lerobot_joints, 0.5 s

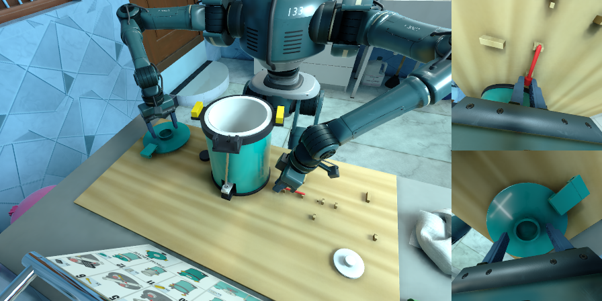R joints 104 71 -122 119 -95 72 -12, 376 -320 52, 1 0 -100, 86 -51 0, 76. L joints 99 41 -123 100 -70 45 135, 456 133 29, -1 -38 -93, 100 -2 0, 12. Torso joints 361. Base. Camera 874 213 583, -62 -36 -70, -42 90 -9
{"right_j1.pos": 104.4, "right_j2.pos": 70.8, "right_j3.pos": -121.8, "right_j4.pos": 118.7, "right_j5.pos": -94.8, "right_j6.pos": 71.6, "right_j7.pos": -12.2, "right_grip.pos": 69, "left_j1.pos": 98.6, "left_j2.pos": 41.2, "left_j3.pos": -122.9, "left_j4.pos": 99.9, "left_j5.pos": -70.2, "left_j6.pos": 45.1, "left_j7.pos": 134.6, "left_grip.pos": 11, "t1.pos": 360.7, "forward.pos": 0.0, "left.pos": 0.0, "turn_left.pos": 0.0}

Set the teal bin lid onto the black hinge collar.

{"right_j1.pos": 102.0, "right_j2.pos": 70.1, "right_j3.pos": -122.4, "right_j4.pos": 117.9, "right_j5.pos": -96.7, "right_j6.pos": 69.1, "right_j7.pos": -11.8, "right_grip.pos": 69, "left_j1.pos": 98.6, "left_j2.pos": 41.2, "left_j3.pos": -122.9, "left_j4.pos": 99.8, "left_j5.pos": -70.2, "left_j6.pos": 45.1, "left_j7.pos": 134.6, "left_grip.pos": 0, "t1.pos": 360.8, "forward.pos": -0.1, "left.pos": 0.1, "turn_left.pos": 0.0}
